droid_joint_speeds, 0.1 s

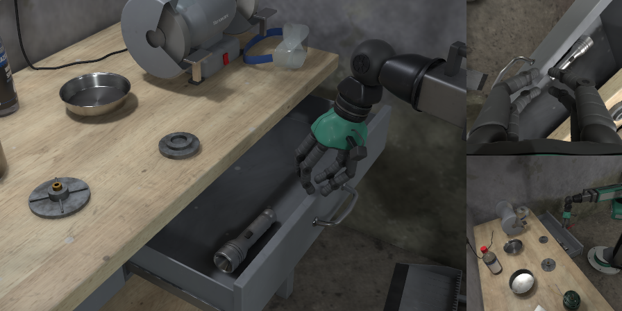R joints -32 29 63 15 -80 -61, 535 383 866, 1 31 -95, -4 95 31, 13, tips 18 -15 147, 18 14 147, -18 14 147, -18 -14 146. Torso joints 770. Camera -236 654 1509, 80 -12 -59, -16 -99 -1

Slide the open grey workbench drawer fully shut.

[0.02, -0.033, -0.034, -0.20, 0.04, -0.59, 0.89, 0.000, 0.000, 0.000, 0.000, 0.000, 0.000, 0.000, 0.000, 0.000, 0.000, 0.000, 0.000, 0.000]
